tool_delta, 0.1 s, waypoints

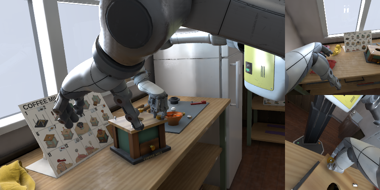R 43 318 986, 1 100 0, 74 0 -67, 10, tips 15 32 134, 17 68 135, 7 49 68, -11 47 60. L -75 131 425, 8 86 51, 94 10 -32, 104, tips 9 10 133, 25 -112 135, 6 -113 135, -11 -113 131. Base. Camera 473, -2 23 97, 100 8 0

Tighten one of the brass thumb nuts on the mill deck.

R500500500500500505490t505541480i508460478m500500500r500499500 L499500500 B500500500
